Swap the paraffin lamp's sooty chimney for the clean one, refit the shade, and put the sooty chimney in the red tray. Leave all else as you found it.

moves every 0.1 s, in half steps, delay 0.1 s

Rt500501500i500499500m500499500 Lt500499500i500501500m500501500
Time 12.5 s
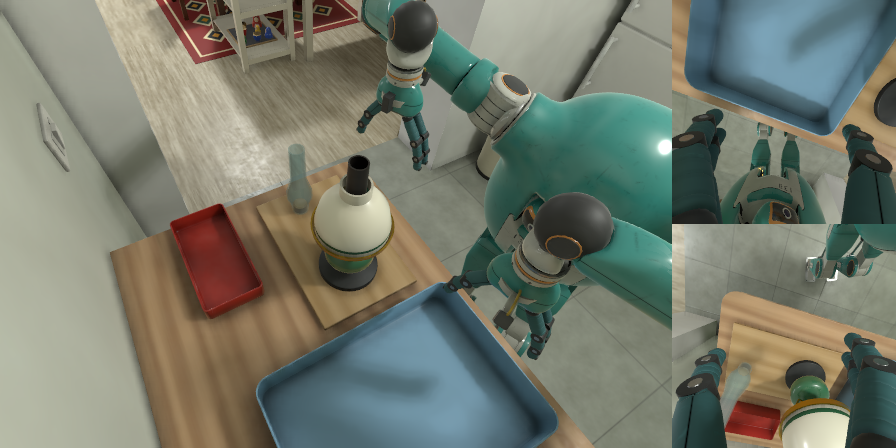C553 R531632398499600500576501435126t500425646i512574647m488574647e528600467 L565640309500600501424499565126t500575645i512426647m488426647e629597274

R500496500500492500500t500509500i500491500m500491500 L497492508499504502500t500491500i500509500m500509500
R503492499497478501500t500512500i500488500m500488500 L492478516497508503500t500488500i500512500m500512500
R503484497495456503500t500511499i500489499m500489499e491512495 L482458534495516509500t500489500i500511500m500511500
R505476497494432506500t500508499i500490499m500490499e490514492 L472434552493524515500t500492500i500511500m500511500
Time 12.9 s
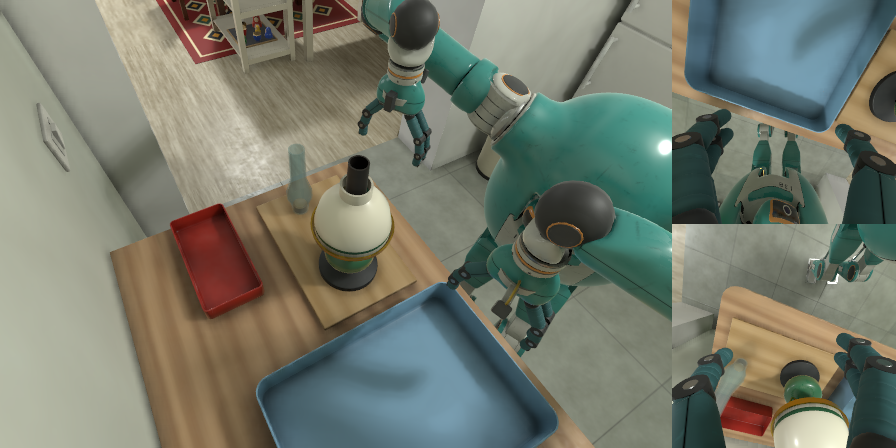C553 R532631397499600499583501445111t500435646i512563647m488563647e528600467 L563636312497600499427499568111t500565646i512436647m488436647e628596275

R506468496493416508500t500506500i500489500m500489500 L466420563490528516500t500494500i500511500m500511500
R506466494492410510500t500506500i500488500m500488500 L468416565490530518500t500494500i500510500m500510500
R506466494492408512500t500506500i500488500m500488500 L467414567490532518500t500494500i500504500m500504500
R506466494494408513500t500507500i500489500m500489500 L465414566490532518500t500493500i500503500m500503500
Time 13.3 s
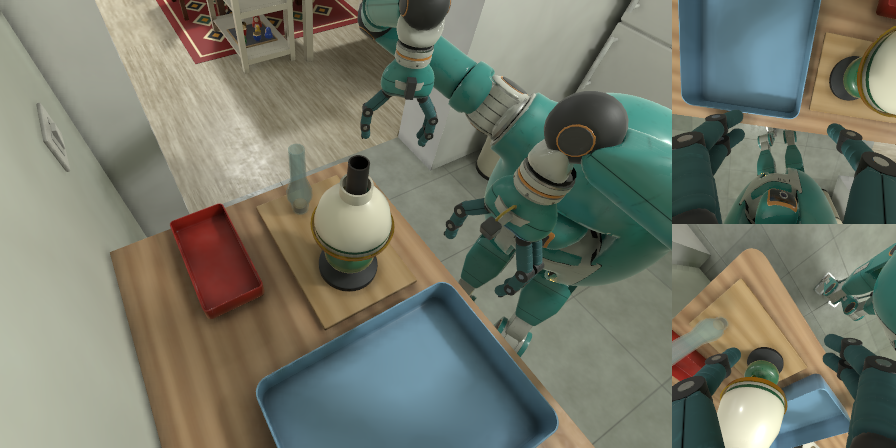C553 R533624396495599491600506506089t500444646i512550647m488550647e526602465 L556619326484599494444496583091t500557646i512448647m488448647e623586285

R506466494495408515500t500508500i500495500m500495500 L465414568489532520500t500497501i500506500m500506500
R506468494496408518500t500509500i500496500m500496500 L465414566489532520500t500501500i500501500m500501500
R508466494497408520500t500509500 L466414564490532518500t500499500i500502500m500502500
R506466494497408522500t500501500i500495500m500495500 L468420563490530518500t500487499i500508500m500508500
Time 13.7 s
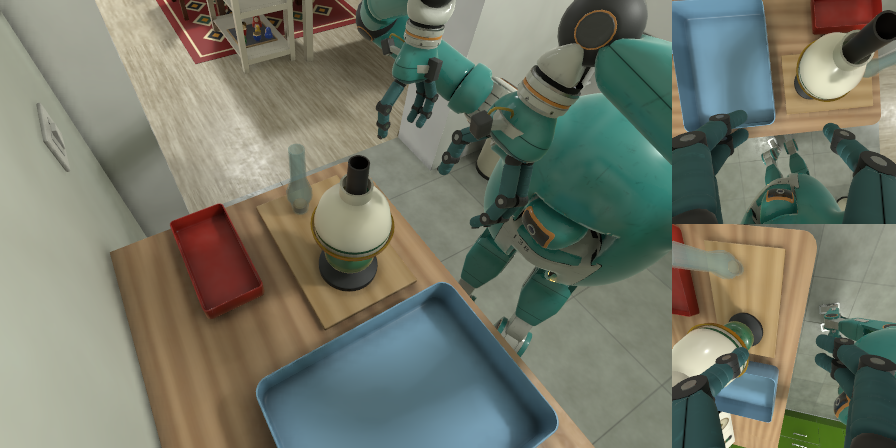C553 R534616394492598483571518568072t500453646i512542647m488542647e525602464 L548599341469595492467497594085t500554646i512452647m488452647e618576299

R506466494498408525500t500510499i500488499m500488499 L474434552492526516500t500498499i500498500m500498500
R506466496498410525500t500501500i500499500m500499500 L482454536494518511500i500497500m500497500
R506466494499410527500t500502500i500503500m500503500 L490476518498508506500
R507466492501410530500 L496490505t500502500
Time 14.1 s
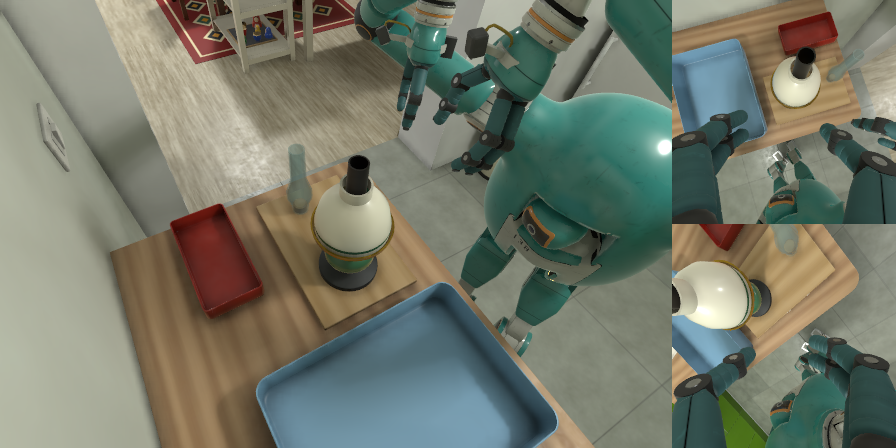C553 R536609393488596475506526596060t500459645i512536646m488536646e524601462 L543586351459591493484500599081t500550646i512452647m488452647e617570312

R507468492502412532500
R506468494502412532500i500502500m500502500 L501500498
R506468496503414535500
R506468496503418535500
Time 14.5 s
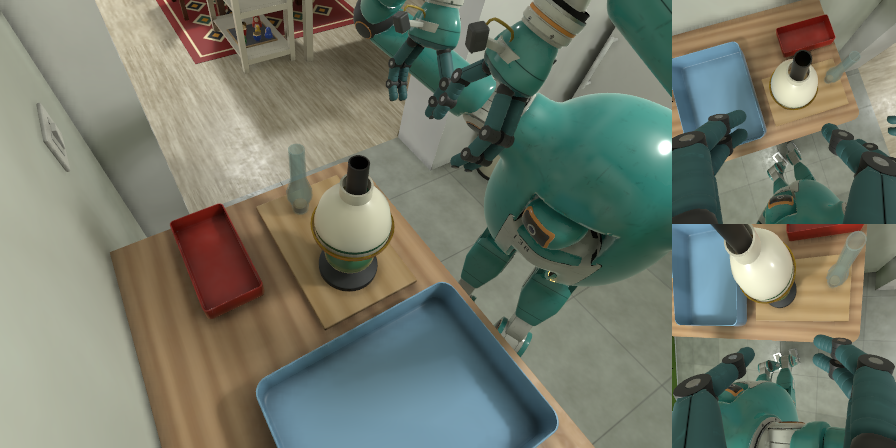C553 R537601391485593467439517577065t500458645i512540646m488540646e524599459 L542586351458591494484500599083t500551646i512451647m488451647e617569313

R506474496503434528500
R503484497504454520500
R501492498503476511500
R501496498499492504500
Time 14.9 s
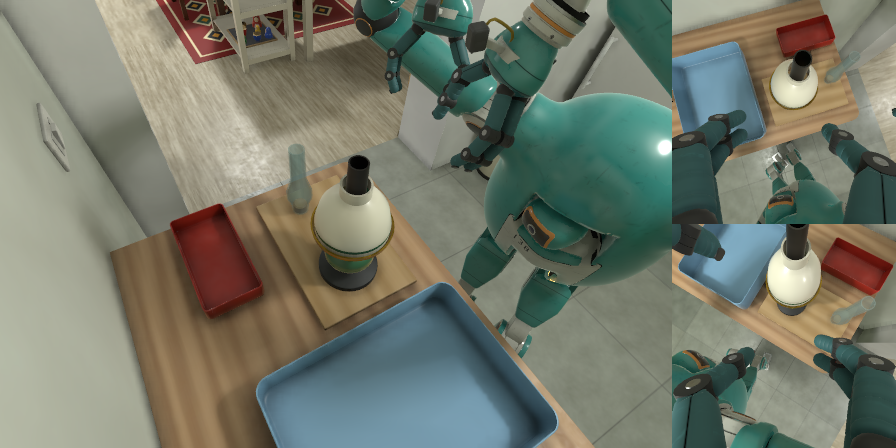C553 R538596391483591462410501543065t500458645i512541646m488541646e524597457 L542586351458591494484500599083t500551646i512451647m488451647e617569313

hold
R500500500500500500500
hold
B501498501
B503492503
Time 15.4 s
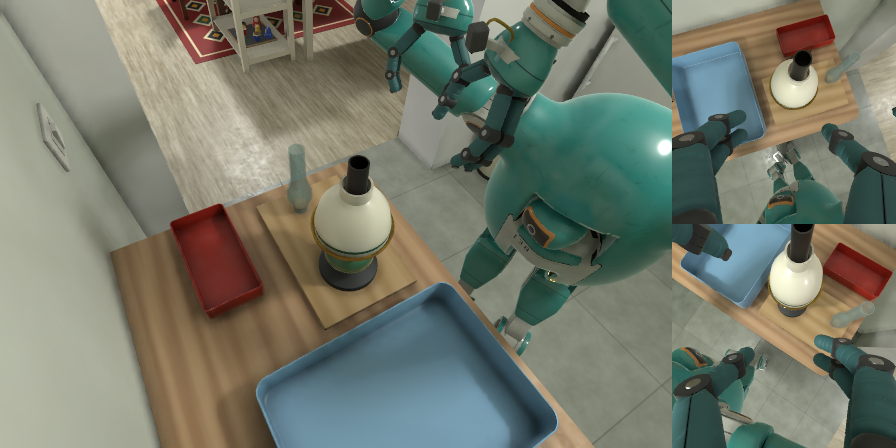C553 R538596390482591462409500542065t500458645i512541646m488541646e524597457 L542586351458591494484500599083t500551646i512451647m488451647e617569313

B505485505
B508479507
B511473509
B512470510
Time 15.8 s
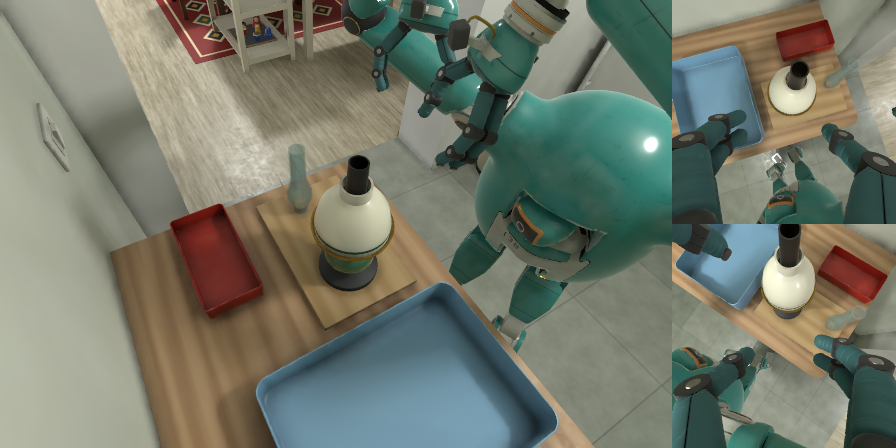C553 R531596391483591461408500540065t500458645i512541646m488541646e517597458 L536586352458591493482499598083t500551646i512451647m488451647e612569314

B512468511
B512468511
B512470510
B510474508
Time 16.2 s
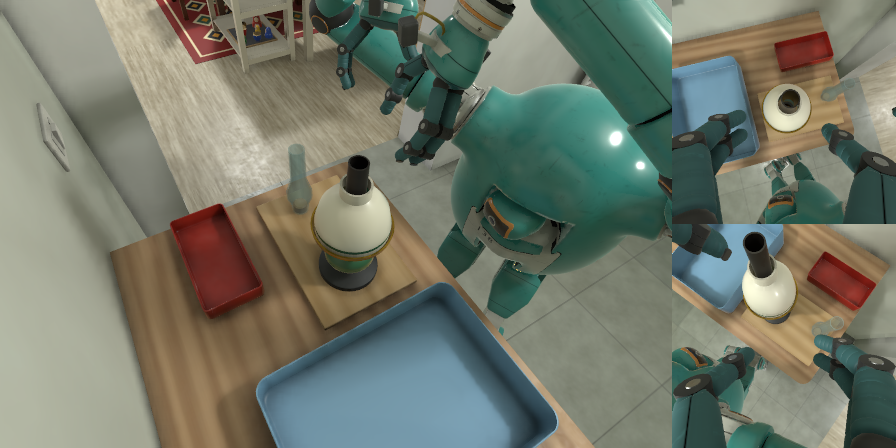C553 R516596393484591461407500537065t500458645i512541646m488541646e500597458 L522586353459591491479500598083t500551646i512451647m488451647e600569318

B508480507
B505486505
B502493503
hold
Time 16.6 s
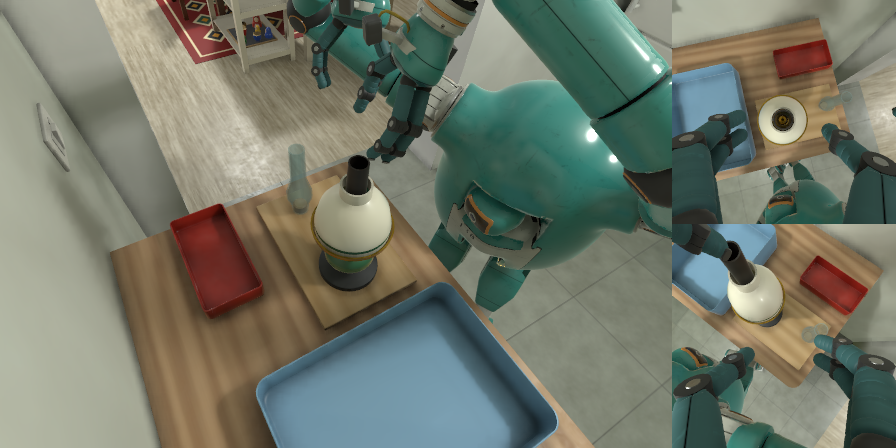C553 R507596393485591460406500535065t500458645i512541646m488541646e489597459 L514586354459591491477500597083t500551646i512451647m488451647e592569321

hold
hold
hold
hold
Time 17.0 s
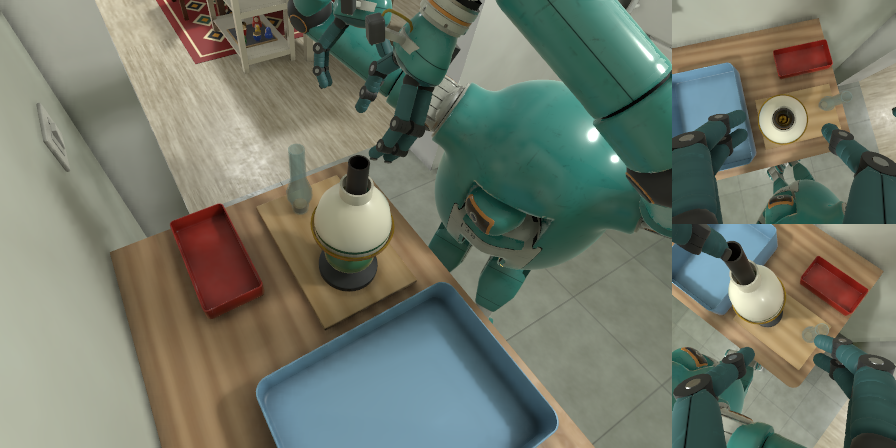C553 R508596393485591460406500535065t500458645i512541646m488541646e489597459 L515586354459591491477499597083t500551646i512451647m488451647e592569321

hold
hold
L500502500t500498500
L498514499t500494500i500504500m500504500
L496530500
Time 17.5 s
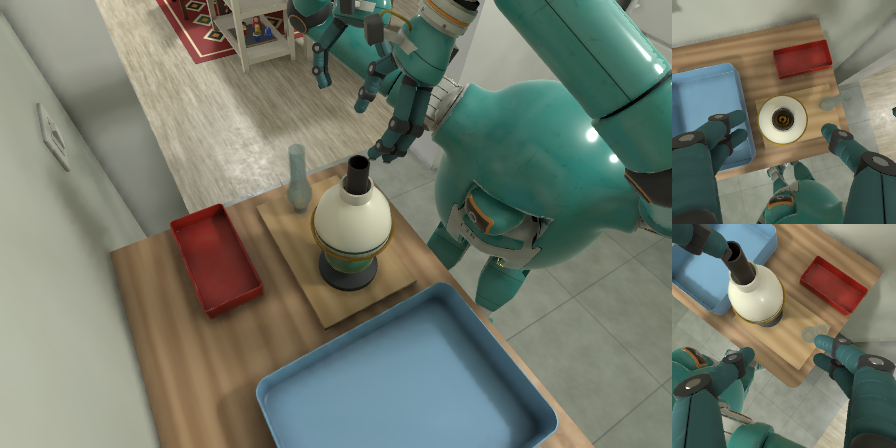C553 R508596393485591460406500535065t500458645i512541646m488541646e489597459 L515586354459591491477500597082t500550646i512451647m488451647e592569321

L494548500i500504500m500504500
L494560500i500504500m500504500
L492568499t500499500i500504500m500504500
L492568499t500503500i500501500m500501500
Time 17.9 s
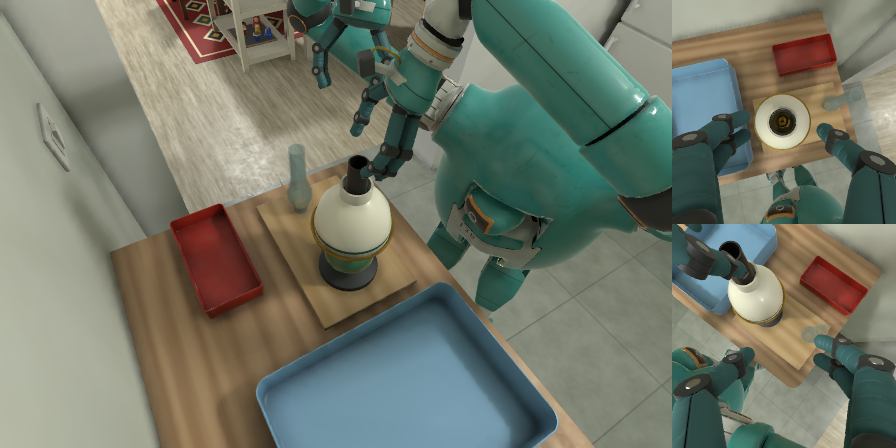C553 R508596393485591460406500535065t500458645i512541646m488541646e489597459 L514598354459591491477500597072t500545646i512456647m488456647e591574316

L494564500t500494500i500506500m500506500
L494558498t500497500i500502500m500502500
L496546498t500493499i500505499m500505499
L498532499t500499500i500499500m500499500
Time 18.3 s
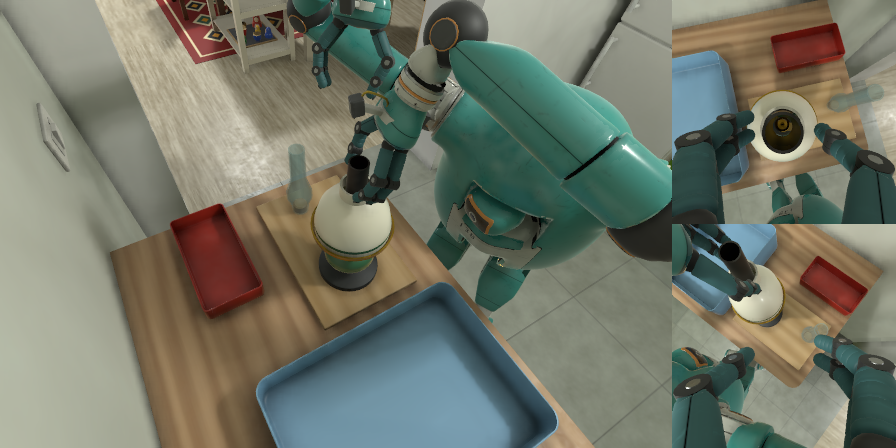C553 R508596393485591460406500535065t500458645i512541646m488541646e489597459 L512611353459591491477500597066t500542646i512460647m488460647e589580311

L500516500i500499500m500499500
hold
Lt500501500
L500500500
Lt500496500i500504500m500504500
Lt500495500i500505500m500505500
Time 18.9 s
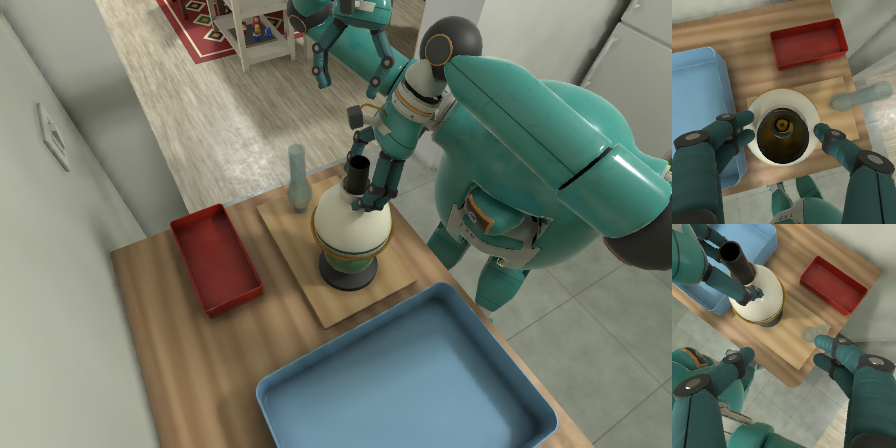C553 R508596393485591460406500535065t500458645i512541646m488541646e489597459 L512614354459591491477499597065t500542645i512459647m488459647e588582310

Lt500495500i500505500m500505500
Lt500495500i500505500m500505500
Lt500495500i500505500m500505500
Lt500495500i500505500m500505500
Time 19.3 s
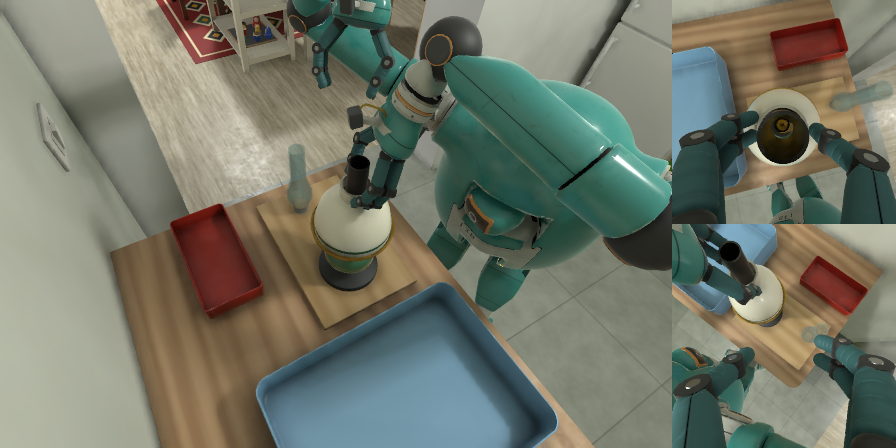C553 R508596393485591460406500535065t500458645i512541646m488541646e489597459 L512614354459591491477499597053t500536646i512465647m488465647e588582310

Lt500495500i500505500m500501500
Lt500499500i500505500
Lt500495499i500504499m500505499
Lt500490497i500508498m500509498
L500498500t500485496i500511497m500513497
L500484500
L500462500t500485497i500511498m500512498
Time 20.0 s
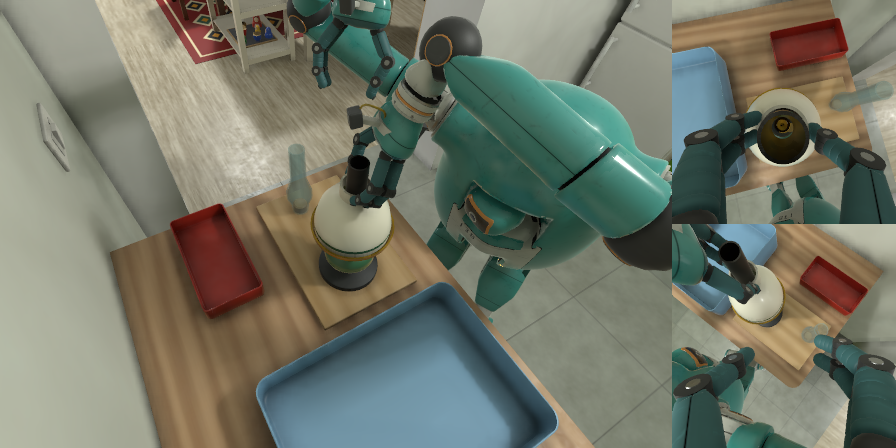C553 R508596393485591460406500535065t500458645i512541646m488541646e489597459 L512614353459591491477499597047t500532645i512469647m488468646e588582310

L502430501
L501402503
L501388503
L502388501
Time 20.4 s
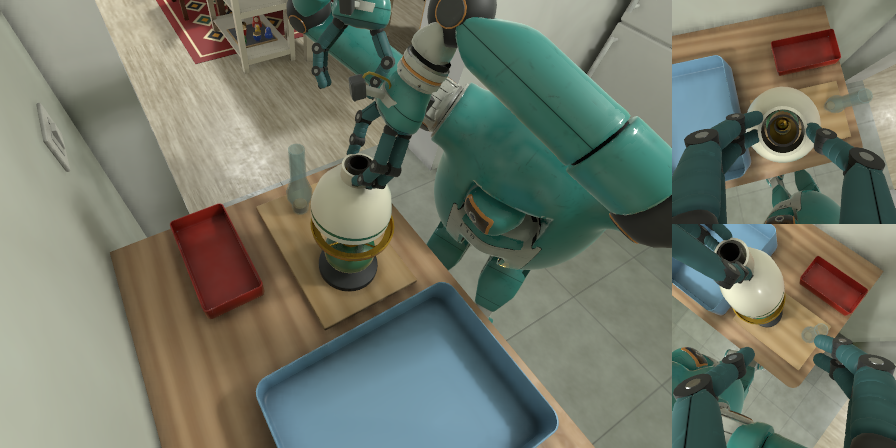C553 R508596393485591460406500535065t500458645i512541646m488541646e489597459 L512600353459591491477499597046t500532645i512469647m488467646e589576315

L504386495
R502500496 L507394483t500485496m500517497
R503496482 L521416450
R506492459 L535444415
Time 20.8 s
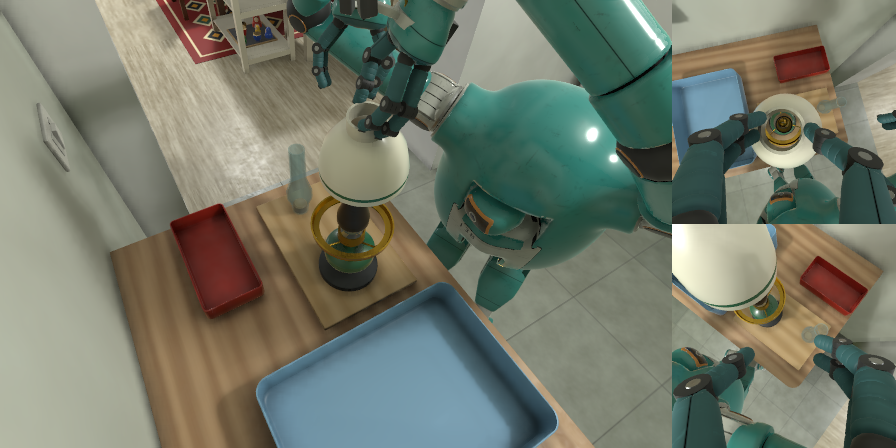C553 R508596393485591460406500535065t500458645i512541646m488541646e489597459 L513576352459591491477499597043t500530645i512473646m488467647e591566330

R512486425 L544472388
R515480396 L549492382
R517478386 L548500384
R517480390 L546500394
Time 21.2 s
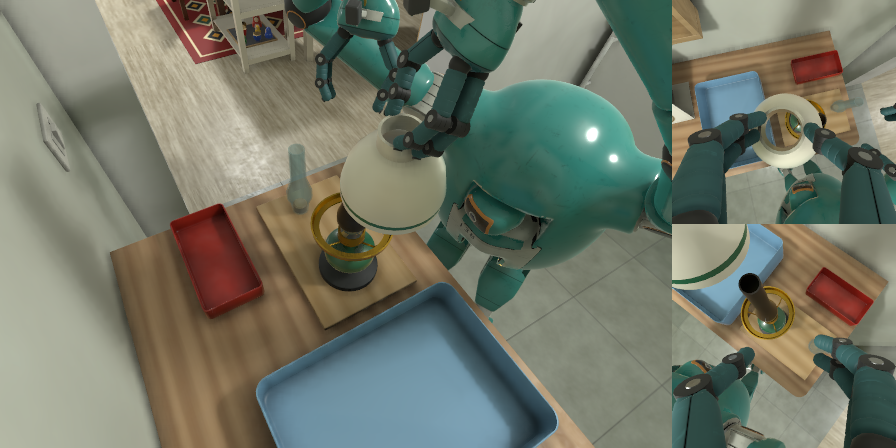C553 R510593377486591461406500535065t500458645i512541646m488541646e489589448 L522568330459591491477499597043t500530645i512473646m488467647e599564317

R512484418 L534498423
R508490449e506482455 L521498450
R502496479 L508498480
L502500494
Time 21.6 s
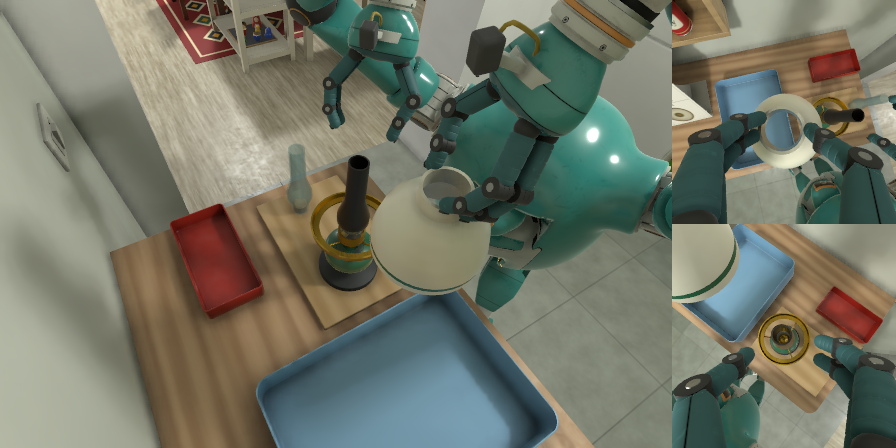C553 R513589359486591461406500535065t500458645i512541646m488541646e491580433 L530568312458590491477499597043t500530645i512473646m488467647e607567306

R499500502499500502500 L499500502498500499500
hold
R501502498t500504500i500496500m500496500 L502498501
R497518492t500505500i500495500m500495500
